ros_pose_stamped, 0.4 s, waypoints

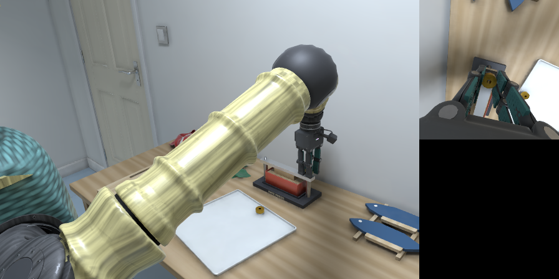R 937 -118 129, 0 0 -100, -99 12 0, 25. Base. Camera -14 -638 730, 64 66 -41, 69 -72 -9
pose: {position: {x: 0.9368, y: -0.1184, z: 0.1285}, orientation: {x: 0.664, y: -0.748, z: 0.000, w: 0.002}}
gripper: {position: 0.0253}
base: {forward: 0.0000, left: 0.0000, turn_left: 0.000}

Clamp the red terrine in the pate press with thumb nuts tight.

pose: {position: {x: 0.9367, y: -0.1187, z: 0.1284}, orientation: {x: 0.551, y: -0.834, z: 0.000, w: 0.005}}
gripper: {position: 0.0197}
base: {forward: 0.0005, left: 0.0000, turn_left: 0.000}
